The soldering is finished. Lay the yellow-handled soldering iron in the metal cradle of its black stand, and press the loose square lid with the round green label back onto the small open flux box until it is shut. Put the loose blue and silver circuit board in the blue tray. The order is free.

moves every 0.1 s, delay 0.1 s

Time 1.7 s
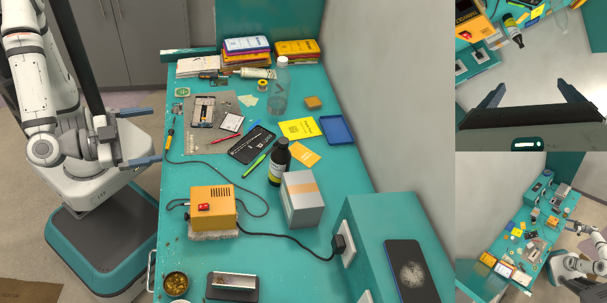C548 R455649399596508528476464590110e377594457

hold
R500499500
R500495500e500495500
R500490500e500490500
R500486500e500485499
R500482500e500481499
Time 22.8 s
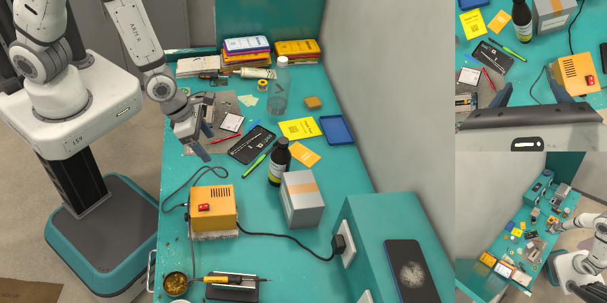C548 R483681420545589496495498400080e425543432

R500510554502498502500
R498511553502498502500
R497511553501498502500
R495513553501498502500
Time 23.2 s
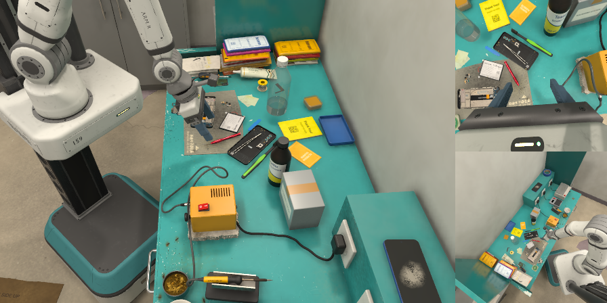C548 R483686443542591499498500400080e430544444

R493514552501498502500
R491515551501498501500
R488516550501498501500
R484517549500498501500
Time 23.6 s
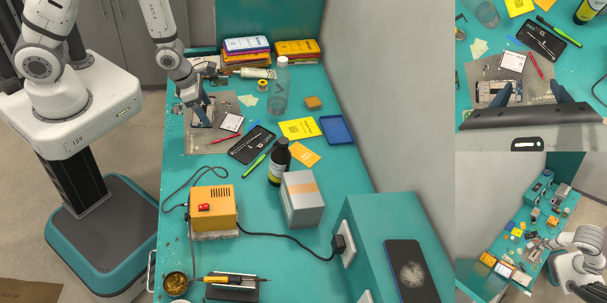C548 R479692466540592501501500400080e435548459

R481517547500498501500
R477519544500498502500
R473520540500498502500
R471519534500498501500
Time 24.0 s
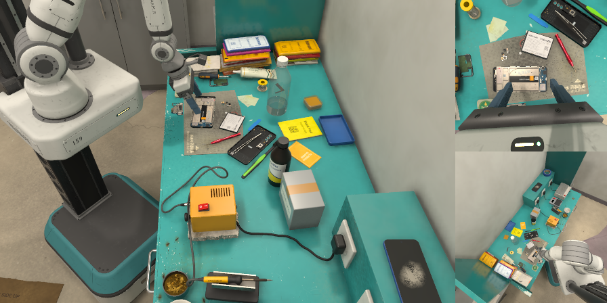C548 R470700486537593501504500400080e438553478

R469518528500498501500
R472515519501498501500
R477513511501498501500
R486509505
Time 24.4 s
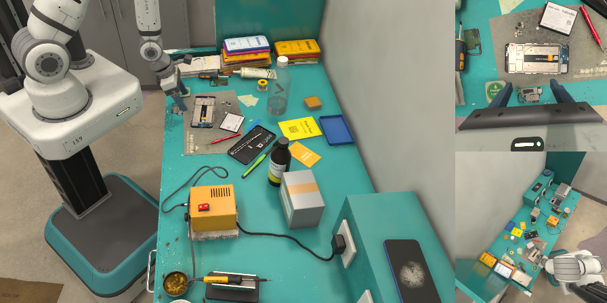C548 R458708497536593502506500400080e436560494

R493506503
hold
hold
hold
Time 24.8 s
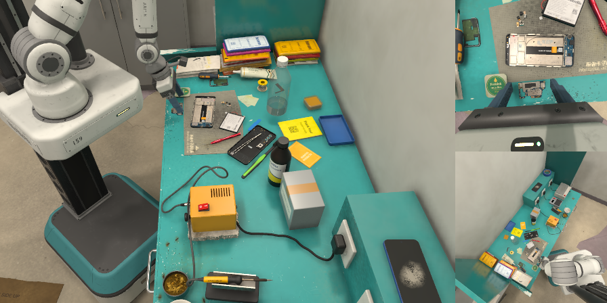C548 R455710498536593503507500400080e437563498

R500506500
R499512500500499500500
R500513500
R500511500
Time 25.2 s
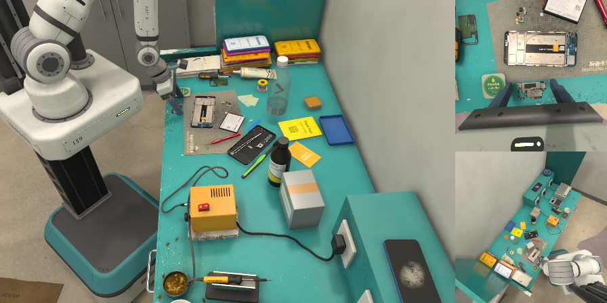C548 R455714498536593503508500400080e438566500

R500508500
R500505500
hold
hold
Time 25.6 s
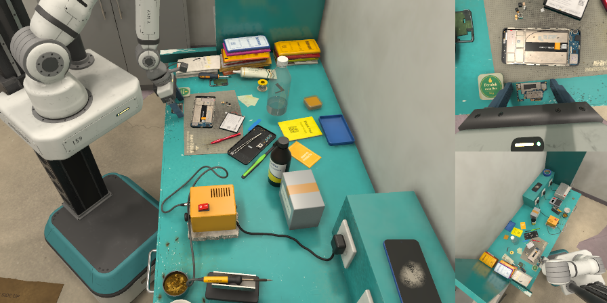C548 R455716498536593503508500400080e440569501

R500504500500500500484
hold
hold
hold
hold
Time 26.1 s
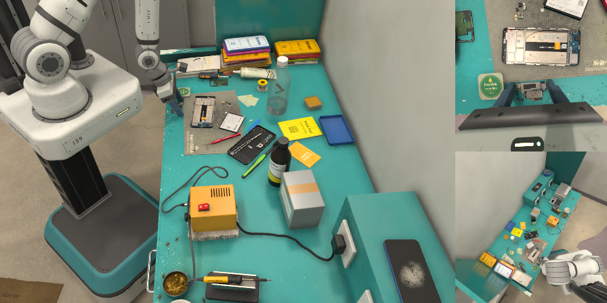C548 R455716498536593503508500400067e440569502

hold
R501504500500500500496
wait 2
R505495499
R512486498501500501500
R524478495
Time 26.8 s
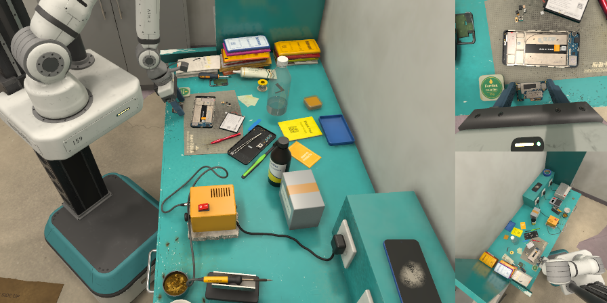C548 R456714498536593503508500400067e440568501

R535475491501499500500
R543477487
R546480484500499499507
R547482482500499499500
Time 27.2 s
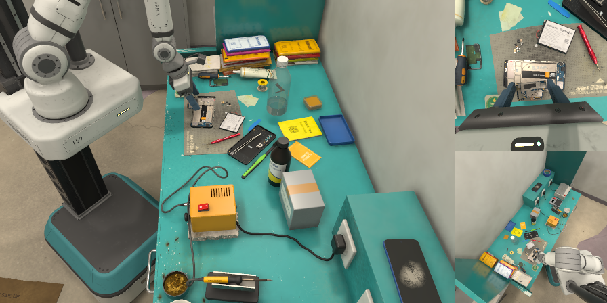C548 R472704493536593505509502400067e440559486

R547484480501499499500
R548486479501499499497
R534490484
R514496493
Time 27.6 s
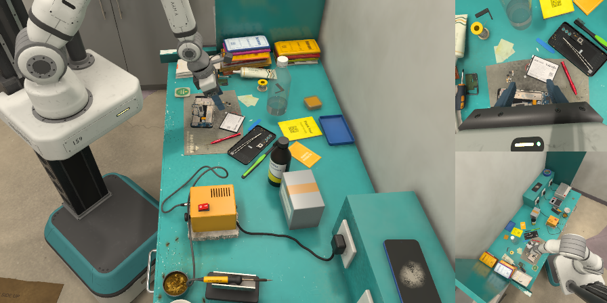C548 R492698484537593506511503401064e442556473

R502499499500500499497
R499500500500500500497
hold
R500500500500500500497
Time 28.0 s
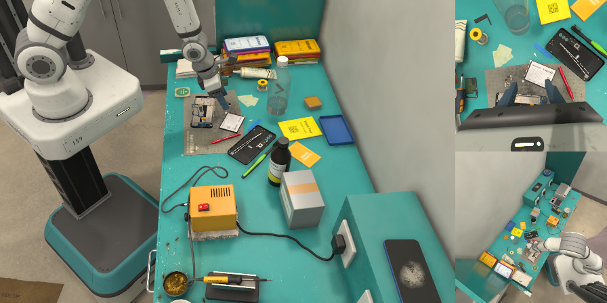C548 R494697484537593506511503401058e443555471

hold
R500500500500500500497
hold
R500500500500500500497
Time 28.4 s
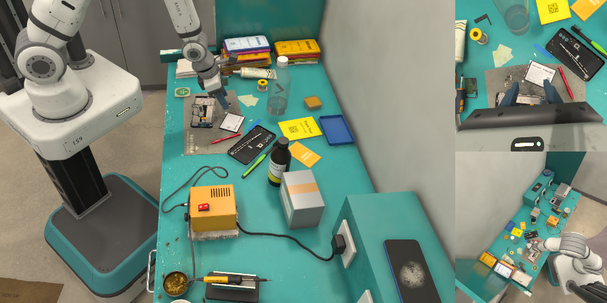C548 R494697484537593506511503401052e443555471

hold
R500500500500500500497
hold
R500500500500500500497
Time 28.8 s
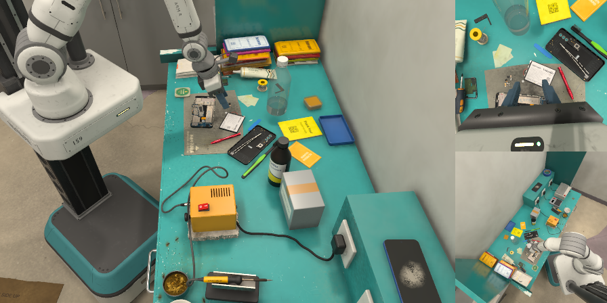C548 R494697484537593506511503401046e443556471

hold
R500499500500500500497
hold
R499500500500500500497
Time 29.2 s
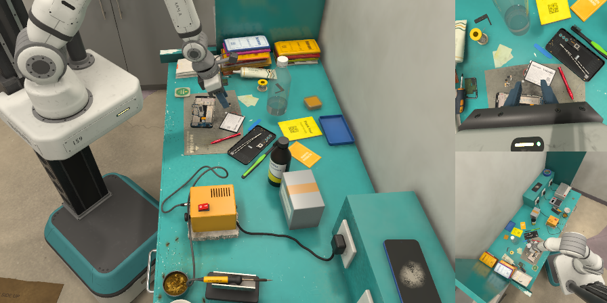C548 R494697484537593506511503401040e443555471

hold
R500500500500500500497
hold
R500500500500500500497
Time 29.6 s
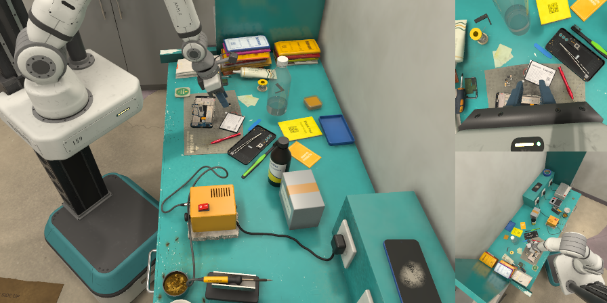C548 R494697484537593506511503401034e443555471

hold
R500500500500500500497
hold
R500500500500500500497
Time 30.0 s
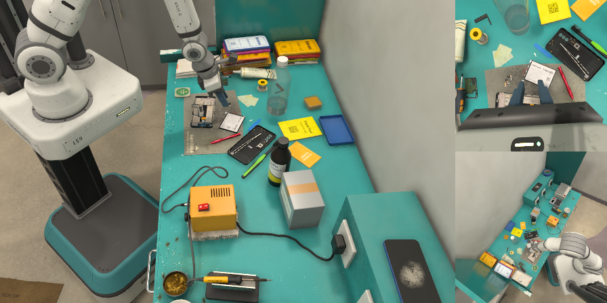C548 R494697484537593506511503401028e443556471

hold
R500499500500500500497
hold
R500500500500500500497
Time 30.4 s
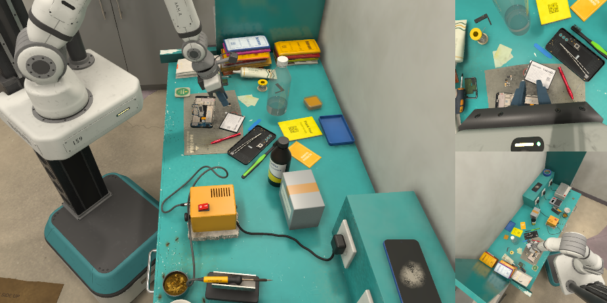C548 R494697484537593506511503401022e443555471

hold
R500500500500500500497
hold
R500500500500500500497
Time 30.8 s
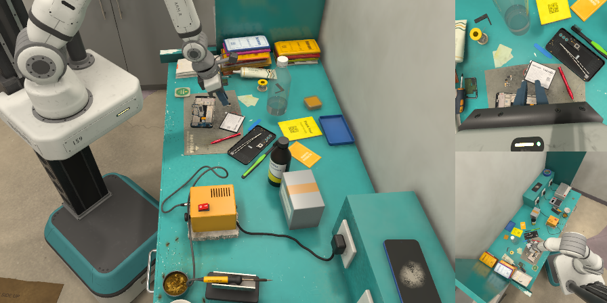C548 R494697484537593506511503401016e443556471

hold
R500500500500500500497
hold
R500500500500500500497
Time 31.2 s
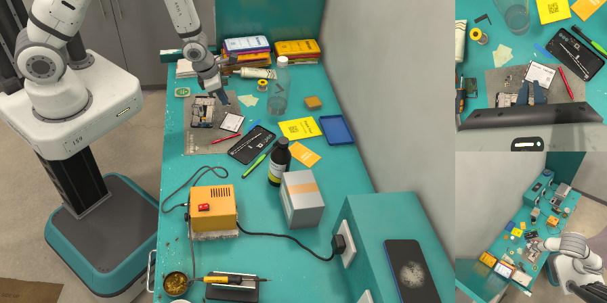C548 R494697484537593506511503401009e443556471

hold
R499499500500500500540
R494501502500500499540
R487503506500500498540
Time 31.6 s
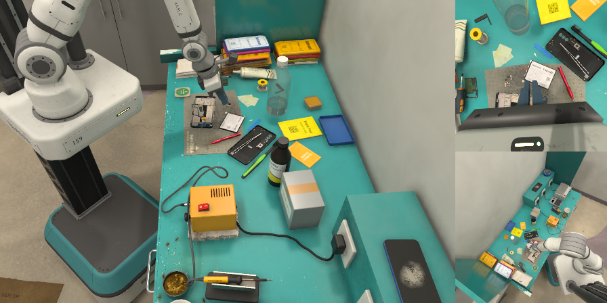C548 R494697484537593506511503401009e443555471

R478506511499499497540
R470508515499499496540
R467511516500499495540
R469514515500498495539
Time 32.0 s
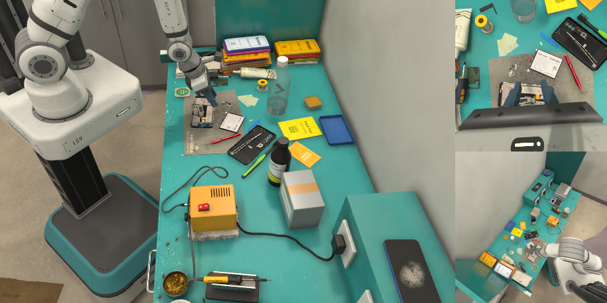C548 R483700489542591506512501401045e441556476

R476516512500498496500
R484517508500499497500
R491514504500500498500
R496509502500500498500
